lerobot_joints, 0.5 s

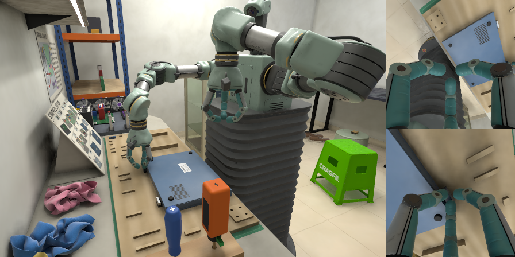R joints 92 5 -109 74 -108 86 -78, 538 18 46, 1 0 -100, 52 -86 0, 11, tips 0 -14 146, 12 7 147, -11 7 146. L joints 107 63 -78 128 -116 134 19, 347 292 276, 0 0 -100, 100 -1 0, 19, tips 0 17 132, 15 -9 133, -15 -9 133. Torso joints 337. Base. Camera 659 809 467, -37 -87 -33, -92 39 0
{"right_j1.pos": 91.7, "right_j2.pos": 5.1, "right_j3.pos": -108.6, "right_j4.pos": 74.4, "right_j5.pos": -108.4, "right_j6.pos": 85.7, "right_j7.pos": -78.0, "right_grip.pos": 8, "right_thumb_x.pos": 0.0, "right_thumb_y.pos": -13.6, "right_thumb_z.pos": 146.0, "right_index_x.pos": 12.2, "right_index_y.pos": 6.6, "right_index_z.pos": 146.6, "right_middle_x.pos": -11.5, "right_middle_y.pos": 6.9, "right_middle_z.pos": 145.9, "left_j1.pos": 107.5, "left_j2.pos": 62.5, "left_j3.pos": -78.3, "left_j4.pos": 127.5, "left_j5.pos": -116.3, "left_j6.pos": 134.3, "left_j7.pos": 18.7, "left_grip.pos": 13, "left_thumb_x.pos": 0.0, "left_thumb_y.pos": 17.4, "left_thumb_z.pos": 132.5, "left_index_x.pos": 15.0, "left_index_y.pos": -8.5, "left_index_z.pos": 132.7, "left_middle_x.pos": -15.4, "left_middle_y.pos": -8.6, "left_middle_z.pos": 132.7, "t1.pos": 337.3, "forward.pos": 0.0, "left.pos": 0.0, "turn_left.pos": 0.0}

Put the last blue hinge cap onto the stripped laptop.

{"right_j1.pos": 95.2, "right_j2.pos": 14.5, "right_j3.pos": -108.4, "right_j4.pos": 80.2, "right_j5.pos": -108.0, "right_j6.pos": 87.8, "right_j7.pos": -69.8, "right_grip.pos": 40, "right_thumb_x.pos": 0.0, "right_thumb_y.pos": -36.2, "right_thumb_z.pos": 147.0, "right_index_x.pos": 30.9, "right_index_y.pos": 17.6, "right_index_z.pos": 146.7, "right_middle_x.pos": -31.1, "right_middle_y.pos": 18.1, "right_middle_z.pos": 146.9, "left_j1.pos": 107.6, "left_j2.pos": 62.5, "left_j3.pos": -78.1, "left_j4.pos": 127.7, "left_j5.pos": -116.2, "left_j6.pos": 134.4, "left_j7.pos": 18.9, "left_grip.pos": 13, "left_thumb_x.pos": 0.0, "left_thumb_y.pos": 17.3, "left_thumb_z.pos": 132.4, "left_index_x.pos": 15.1, "left_index_y.pos": -8.7, "left_index_z.pos": 132.7, "left_middle_x.pos": -15.5, "left_middle_y.pos": -8.8, "left_middle_z.pos": 132.6, "t1.pos": 337.1, "forward.pos": 0.0, "left.pos": 0.1, "turn_left.pos": 0.0}
